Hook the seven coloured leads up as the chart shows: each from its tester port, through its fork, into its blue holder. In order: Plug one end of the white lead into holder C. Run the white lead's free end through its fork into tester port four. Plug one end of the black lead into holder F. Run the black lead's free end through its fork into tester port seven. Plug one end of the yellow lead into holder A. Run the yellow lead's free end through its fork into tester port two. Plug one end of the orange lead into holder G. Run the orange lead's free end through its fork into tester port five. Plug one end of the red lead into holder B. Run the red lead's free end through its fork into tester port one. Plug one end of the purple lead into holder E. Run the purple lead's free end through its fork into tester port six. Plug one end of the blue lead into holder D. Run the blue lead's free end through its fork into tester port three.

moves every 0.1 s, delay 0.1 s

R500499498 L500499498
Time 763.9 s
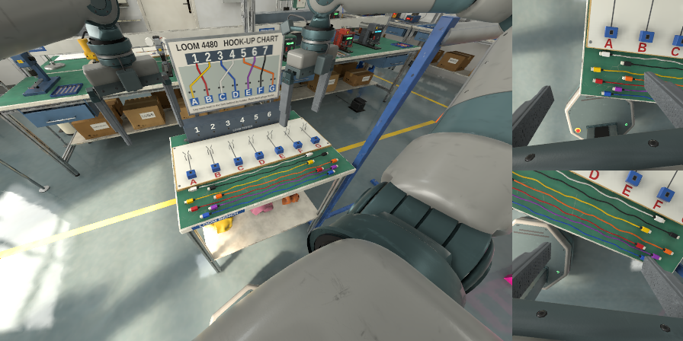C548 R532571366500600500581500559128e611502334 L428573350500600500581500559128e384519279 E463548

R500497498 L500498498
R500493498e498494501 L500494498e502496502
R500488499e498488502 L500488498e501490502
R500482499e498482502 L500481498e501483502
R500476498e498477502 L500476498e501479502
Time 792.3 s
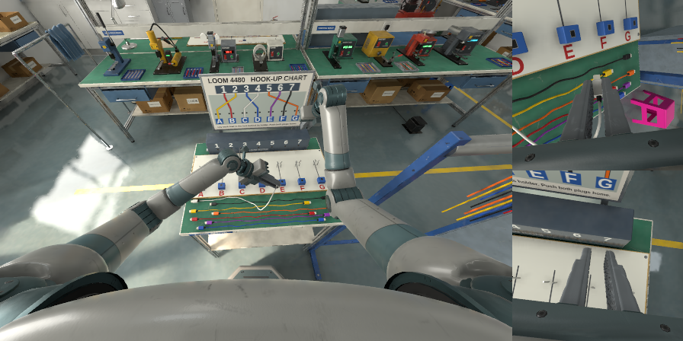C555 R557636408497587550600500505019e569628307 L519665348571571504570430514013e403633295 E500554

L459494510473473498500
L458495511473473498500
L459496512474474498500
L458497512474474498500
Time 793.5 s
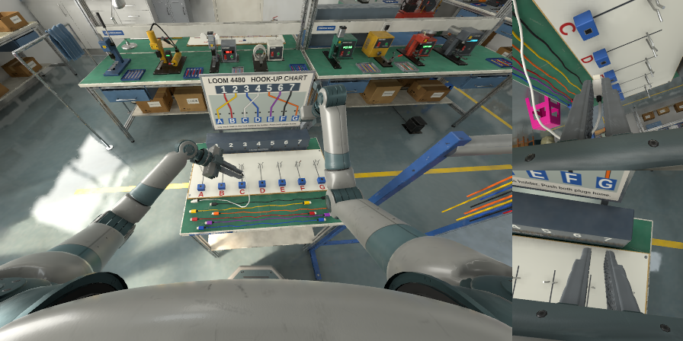C555 R557636408497587550600500505019e569628307 L480669361571570503506490599013e389632286 E500554

L496525504492491500500
L499513501
L500504500499498500500
L500500499
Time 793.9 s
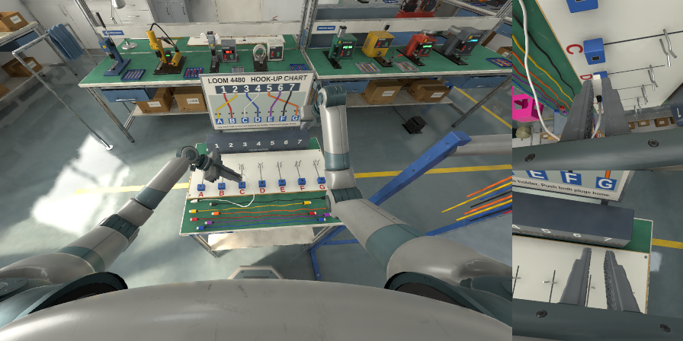C555 R557636408497587550600500505019e569628307 L478677362571571503496500600013e391634285 E500554

hold
hold
L500505500
L500511500500499501500
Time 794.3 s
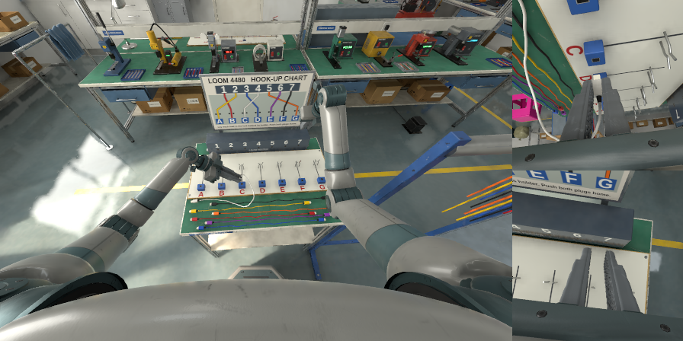C555 R557636408497587550600500505019e569628307 L478677363571570504495500600013e391634285 E500554

L501514500
L501513500
L500511499
L500509499
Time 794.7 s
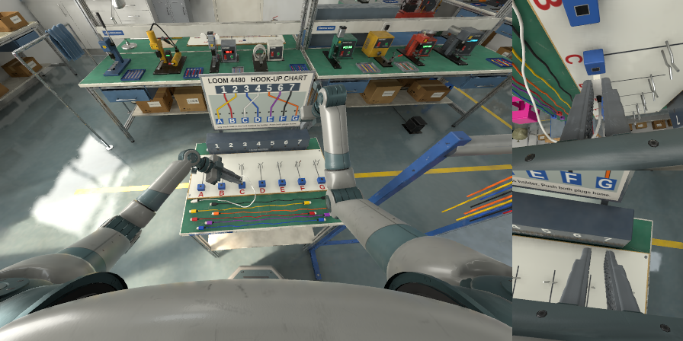C555 R557636408497587550600500505019e569628307 L478683363570571504494500600013e392635284 E500554

L500508499
L500507499
L500507499
L500508499500500501500
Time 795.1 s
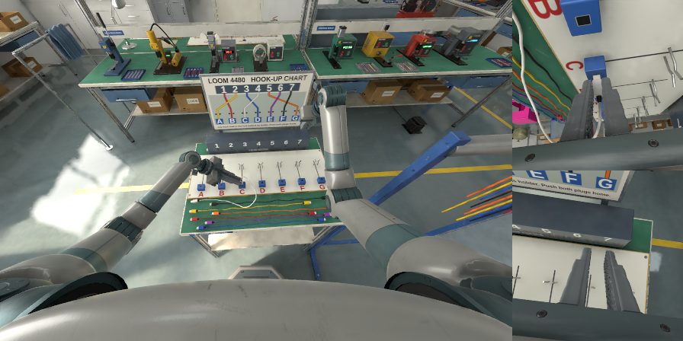C555 R557636408497587550600500505019e569628307 L478685363571571504494500600013e393635284 E500554

L500510499500500502500
L500512499
L500511498500500503500
hold
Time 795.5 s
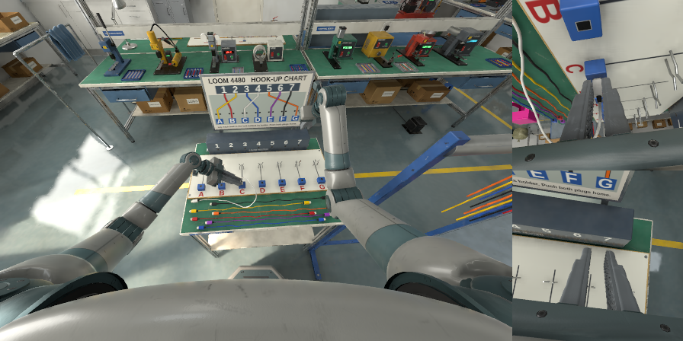C554 R557636408497587550600500505019e569628308 L478687364571571504495500600013e394636284 E500554

hold
hold
L500502499
L500498499500500501500
L500497499
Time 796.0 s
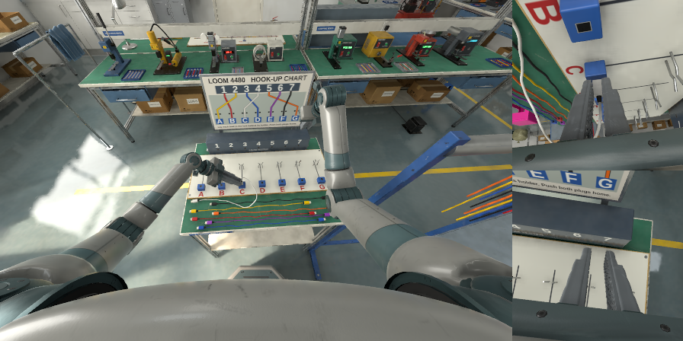C555 R557636408497587550600500505019e569628307 L478687363570571504495500600013e393636284 E500554

L500497499500500500500
hold
hold
hold
hold
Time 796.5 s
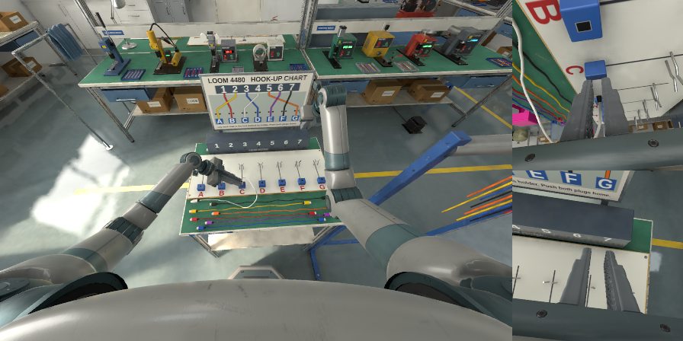C555 R557636408497587550600500505019e569628307 L478687363570571504495500600013e393636283 E500554

L500499499
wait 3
L500499499500500500510
L500499499500500500506
hold
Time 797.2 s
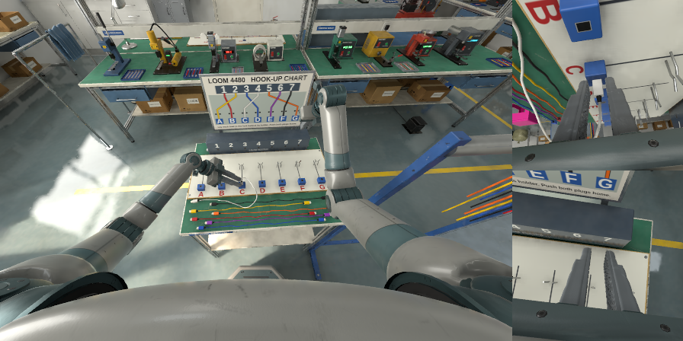C555 R557636408497587550600500505019e569628307 L478686363570571504495500600020e393636284 E500554

hold
L498495499
L492486498
L484475495500500501500
L476465488500500503500
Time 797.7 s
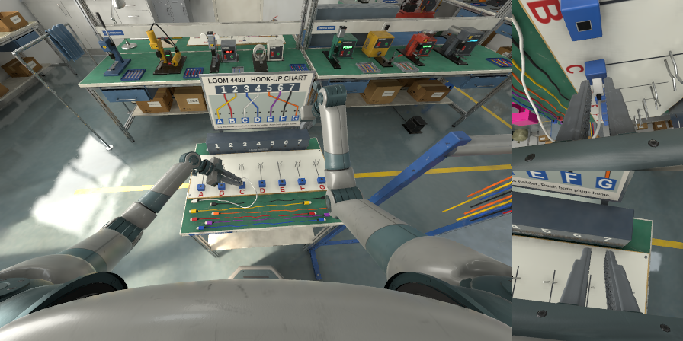C555 R557636408497587550600500505019e569628307 L477684363570571504494500600019e391635283 E500554

L471461477500501506500
L469463463500502511500
L464470454500503516500
L454480453499504522500
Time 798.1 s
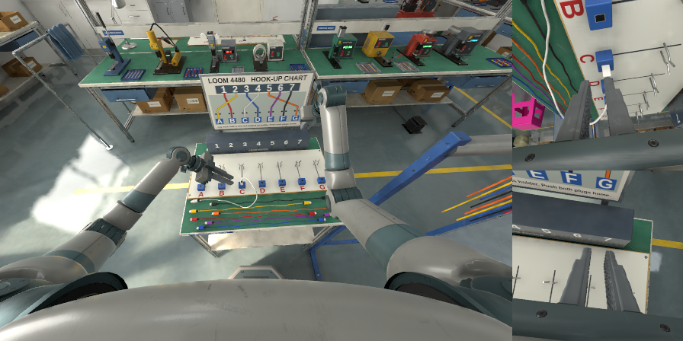C555 R557636408497587550600500505019e569628307 L467672355563577504495499600019e378629279 E500554

L443492460499505526500
L434504471499505529500
L428513480499505530500
L426520486499505530500
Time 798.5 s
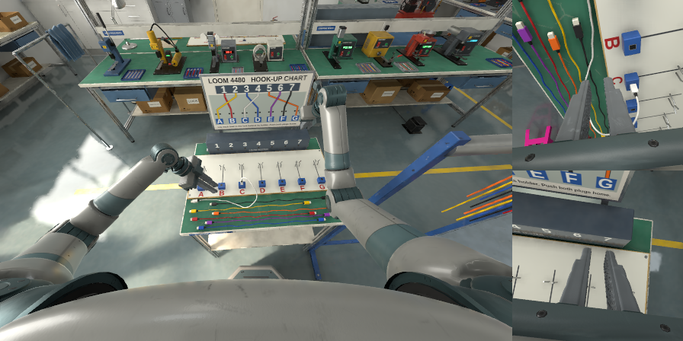C555 R557636408497587550600500505019e569628307 L450669343541591502500498600019e368622277 E500554

L431526492499505528500
L445535501499504523500
L461539508499503517500
L476536510500502511500
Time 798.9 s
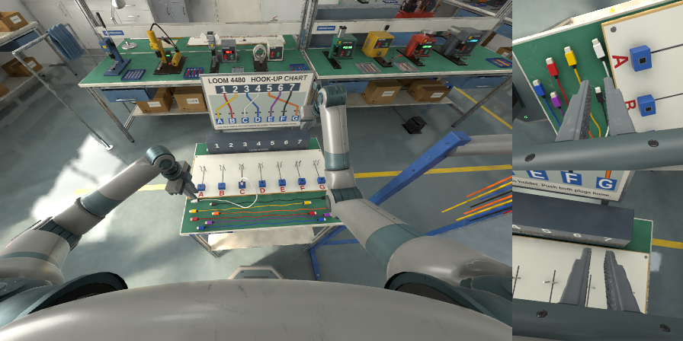C555 R557636408497587550600500505019e570628307 L426678341510599500506499600019e363616277 E500554

L487526508500501507500
L494514504
hold
hold
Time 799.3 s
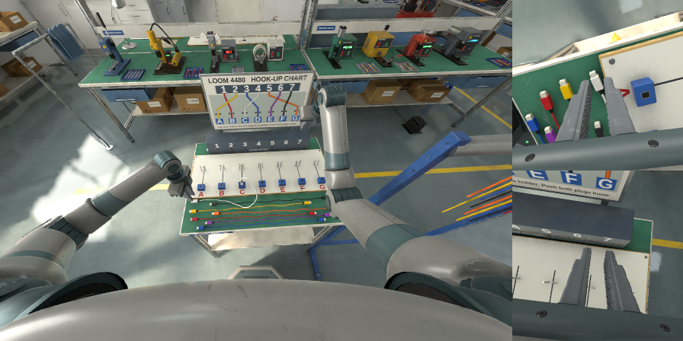C555 R557636408497587550600500505019e569628307 L420688344500600500508500600019e366618278 E500554

hold
hold
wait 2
L502499499
hold
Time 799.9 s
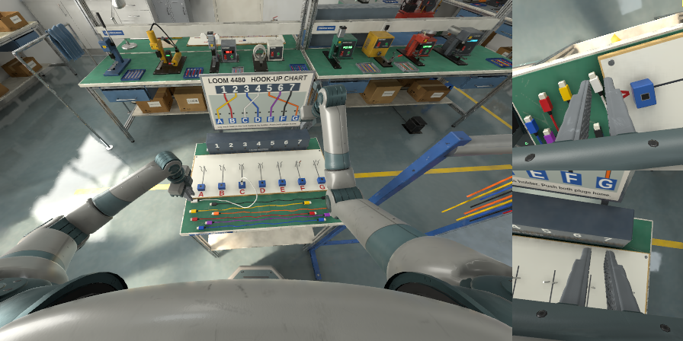C555 R557636408497587550600500505019e570628307 L420688344500600500508500600019e366618278 E500554

L502499499
hold
hold
L503501496499495500500
L504504492499490500500
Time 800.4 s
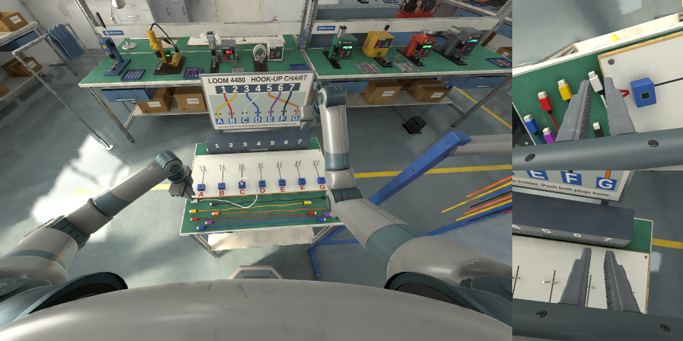C555 R557636408497587550600500505019e570628307 L420689344500600500506500600019e366619278 E500554

L506507488497484500500e505507497
L506509486497481500500
L506511489497484500500
L504513492498490500500
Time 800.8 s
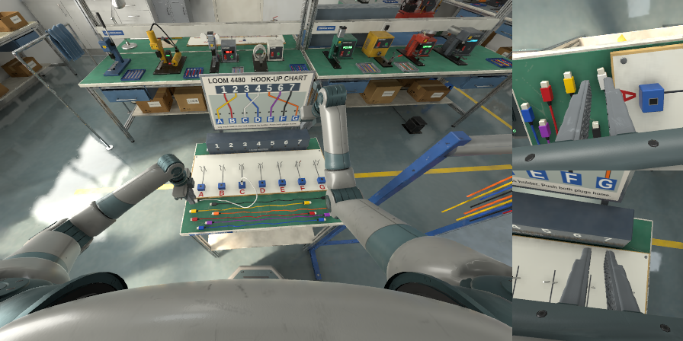C555 R557636408497587550600500505019e570628307 L422692340500600496487504599019e368622277 E500554

L503511496499495500500
L502509497
L502505495
L502502492
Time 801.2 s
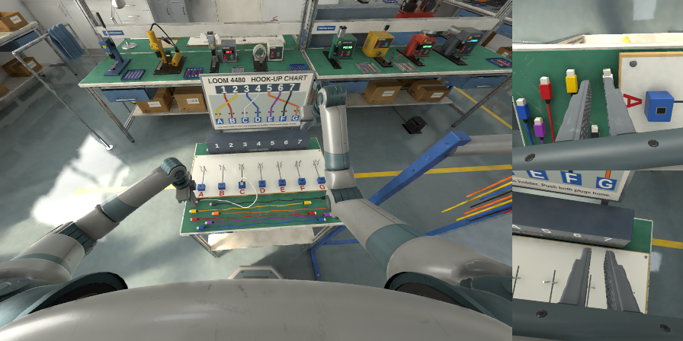C555 R557636408497587550600500505019e569628307 L423695339501600495482505598019e369623276 E500554

L502500489
L502500488
L502500488
L502500489
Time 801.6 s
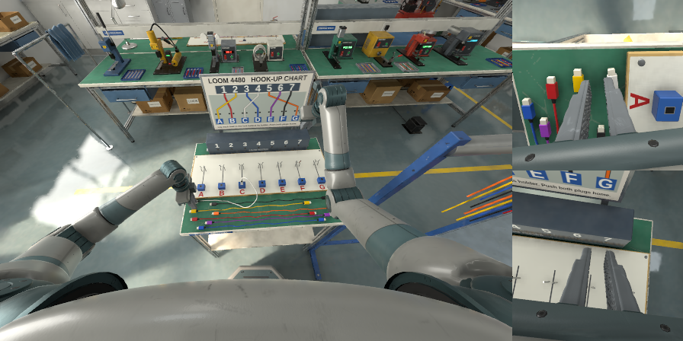C555 R557636408497587550600500505019e569628307 L423695336501600496482504598019e368623274 E500554

L502501488
L502501489
L501497492
L501490497
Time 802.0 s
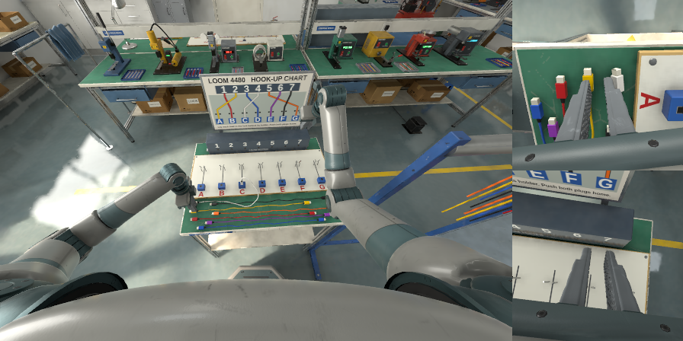C555 R557636408497587550600500505019e570628307 L424696333501600495482505598019e367624272 E500554

L497486505502500500500
L494486513503500500500
L492487517504500500500
L492489517503500501500
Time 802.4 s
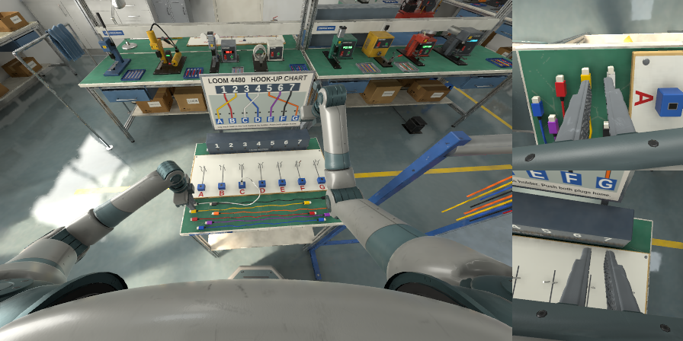C555 R557636408497587550600500505019e569628307 L422691336501600498482502598019e366622273 E500554

L494492511502500501500
hold
L500498501501500500500
hold
